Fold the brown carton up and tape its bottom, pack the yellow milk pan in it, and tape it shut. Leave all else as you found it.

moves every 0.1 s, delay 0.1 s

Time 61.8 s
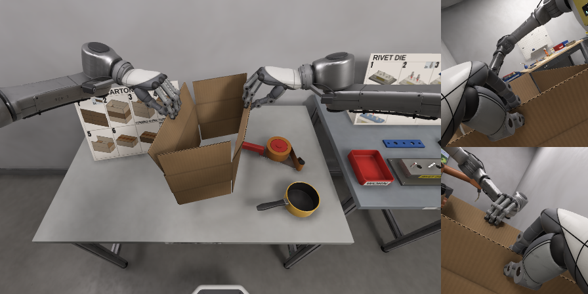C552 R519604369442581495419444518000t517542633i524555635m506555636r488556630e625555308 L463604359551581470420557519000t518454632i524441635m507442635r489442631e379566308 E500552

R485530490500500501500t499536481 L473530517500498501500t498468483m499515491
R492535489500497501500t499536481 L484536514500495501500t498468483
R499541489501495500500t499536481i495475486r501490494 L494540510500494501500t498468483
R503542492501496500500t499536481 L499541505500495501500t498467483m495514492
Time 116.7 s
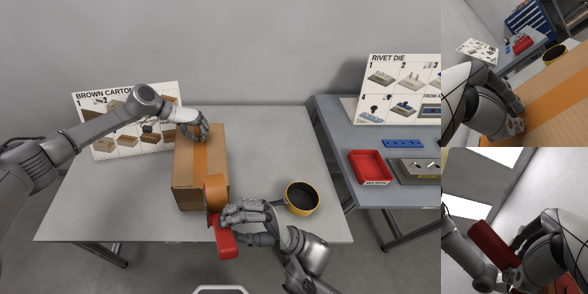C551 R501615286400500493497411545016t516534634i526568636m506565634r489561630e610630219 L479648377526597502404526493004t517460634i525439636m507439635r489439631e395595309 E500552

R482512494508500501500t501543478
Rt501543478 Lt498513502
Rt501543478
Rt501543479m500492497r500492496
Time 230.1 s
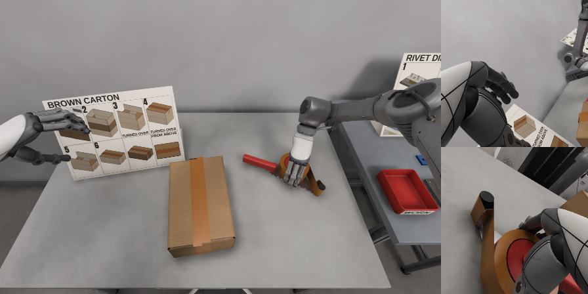C552 R571674361500600500463500407104t508479628i525619631m506619632r489614630e597570325 L414597327543579544445562444069t512491634i525406635m507406635r489406631e350576212 E500552

Rt499491496i500501500m500489501r499500500
Ri500502500m500499501r500499500
Rt498511503i499493502m500496501r500496501
Rt500536509i499479504m500494501r501494501
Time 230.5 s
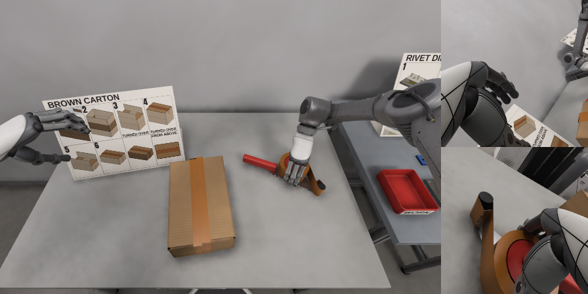C551 R571674361500600500463500407104t507475627i525615634m506608635r488609631e597570325 L414597327543579544445562444069t512491634i525406635m507406635r489406631e350576212 E500552

Rt501550509i498474504m500489500r500493501
Rt500547508i498478503m500488500r500492501
R500498498t499540505m500485500r500489501
R500488498t499536504i498480503m500484500r501488501
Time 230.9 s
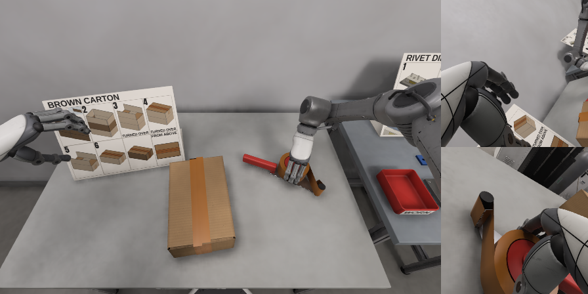C552 R571674361500600500463500407104t509488631i525607635m506609636r488608631e597570325 L414597327543579544445562444069t512491634i525406635m507406635r489406631e350576212 E500552

R501475499t498535504
R501458499t498535504
R500448498500501500500t498535504e513459501
R500450499500506500500t498536504e513461498
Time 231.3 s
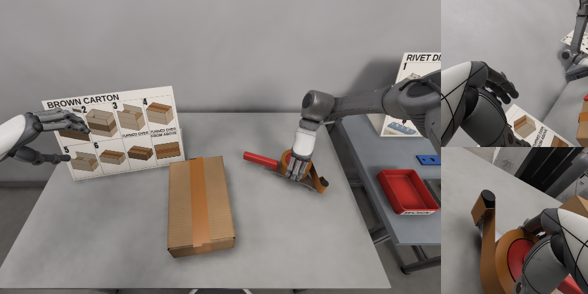C552 R571665360500600500463500407104t508487632i525608635m507609636r488608631e601562324 L414597327543579544445562444069t512491634i525406635m507406635r489406631e350576211 E500552

R500460500499512501500t498536504
R501474501499519501500t498536504
R501487502500524501500t498536504
R500494503500527501500t497536504
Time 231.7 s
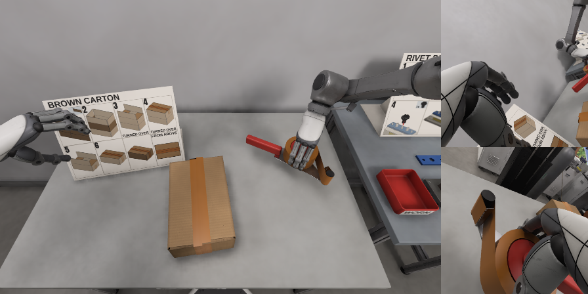C552 R571650361501600500452500412104t508487632i525608635m507609636r488608631e608549323 L414597327543579544445562444069t512491634i525406635m507406635r489406631e351576212 E500552

R498496504500527501500t497535504
R497498505500527501500t497535504
R497498507501527501500t497536504
R497498508501528501500t497535504
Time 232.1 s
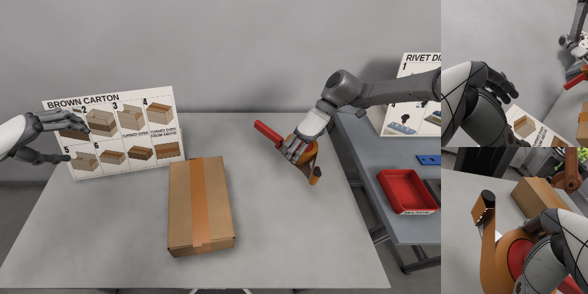C552 R570648363501600499420500441104t508487632i525608635m507609636r488608631e615549318 L414597327543579544445562444069t512491634i525406635m507406635r489406631e350576212 E500552

R496498509501528501500t497535504
R495498511501527501500t497535504
R494498513501527501500t496535504
R494498514501527500500t496535504e505496496
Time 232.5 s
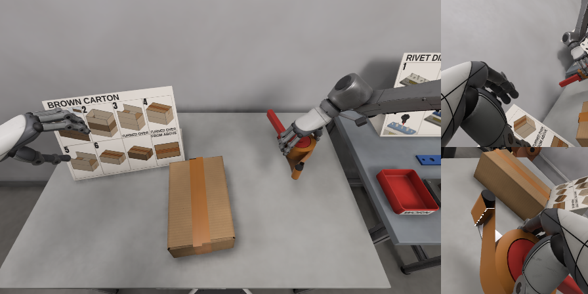C552 R568648367500600499403500477104t508487632i525608635m507609636r488608631e620548314 L414597327543579544445562444069t512491634i525406635m507406635r489406631e350576212 E500552

R493498514501527500500t496535504r502488501
R492497516501528501500t496535504
R492498518501528501500t496535504i499479503
R492498520502527500500t496535504
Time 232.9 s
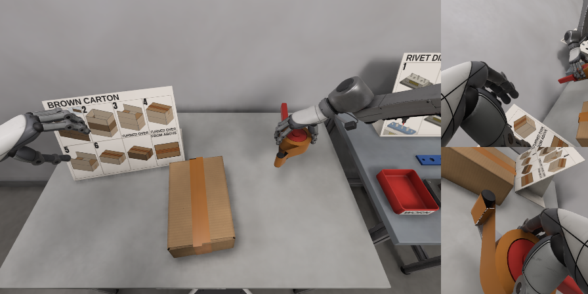C552 R565648374500600499401501517104t508487632i525608635m507609636r488608631e622547312 L414597327543579544445562444069t512491634i525406635m507406635r489406631e350576212 E500552

R491498521502527500500t496535504
R490497522501527500500t496535504
R488497523501527500500t496535504
R488497525502527500500t495535504
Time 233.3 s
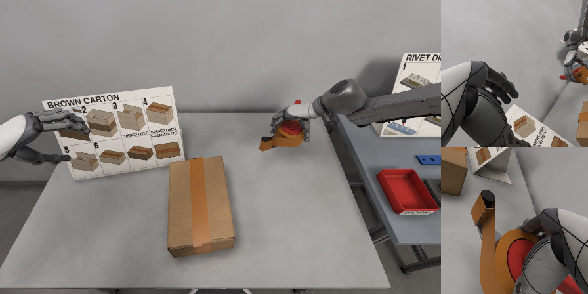C552 R561648383500600499416501554104t508487632i526607635m507609636r488608631e620545314 L414597327543579544445562444069t512491634i525406635m507406635r489406631e350576212 E500552

R488497527502527499500t495535504
R487497528501528499500t495535504
R486497529501528499500t495535504
R485498531502527499500t495534504
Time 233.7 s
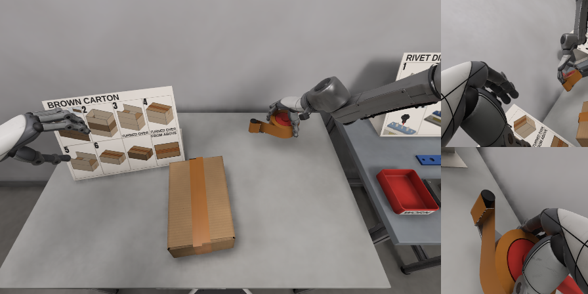C552 R556648394499600498443501582104t508487632i526607635m507609636r488608631e610541321 L414597327543579544445562444069t512491634i525406635m507406635r489406631e350576212 E500552

R486500531502526499500t495534504
R489512524502520499500t495534504r502487501
R493527515502512498500t495534504
R498542506501506498500t495534504i497480503
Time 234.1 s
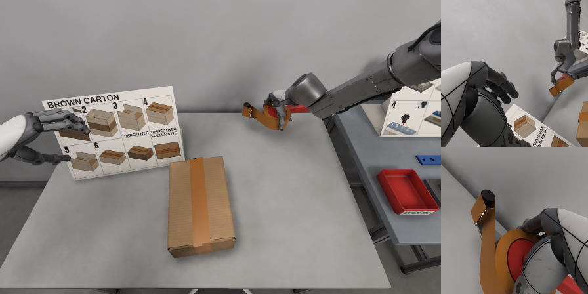C552 R550650406499600499476501597104t508487632i526607635m507609636r488608631e594539329 L414597327543579544445562444069t512491634i525406635m507406635r489406631e351576212 E500552

R501547501t495534504
R501538499t495534504
R501524499t495534504
R500514499t495534504
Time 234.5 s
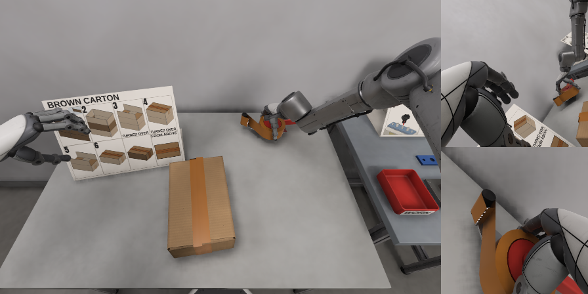C552 R549669408500600499481501598104t508487632i525608635m507609636r489608631e589556330 L414597327543579544444562444069t512491634i525406635m507406635r489406631e350576211 E500552

R500514498t496525503i498485502m499488500r501491501
R500509499t498508502i499495501m500496500r500497501
Rt500499500i500501500m501500500r501500500
Rm501500501r501500500 L502499500
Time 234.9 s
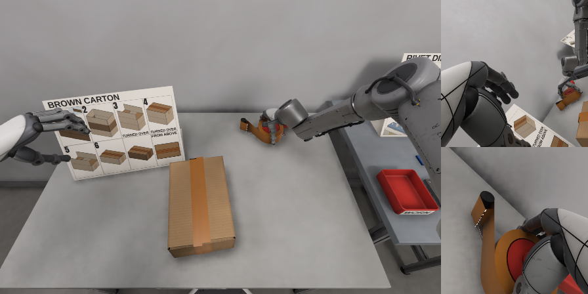C551 R549674409501600500481500598104t509488632i526608635m506610635r488609631e589563330 L414597327543579544445562444069t512491634i525406635m507406635r489406631e351576212 E500552

Rt500500501i499499501r501500500
Rt500501501i499499501m500500501r501500500
Rt500502501i499500501m500503499r501503500
Rt500503501i499504499m500507496r501508498
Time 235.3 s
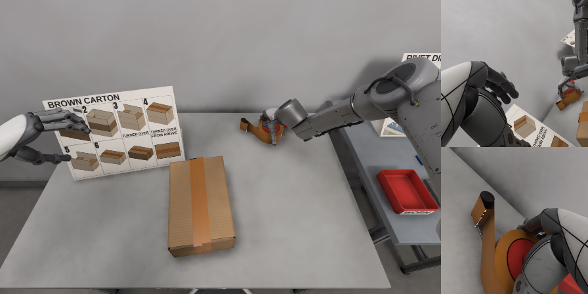C551 R549674409501600500481500598104t507479629i526613634m507611636r488610631e588563330 L414597328543579544445562444069t512491634i525406635m507406635r489406631e351576212 E500552

Rt500500498i498506496m500510494r500511496
Rt500498496i498510493m500511493r500511494
Rt500495496i498509492m500511493r500509494
Rt499492496i499514486m500511492r500508494
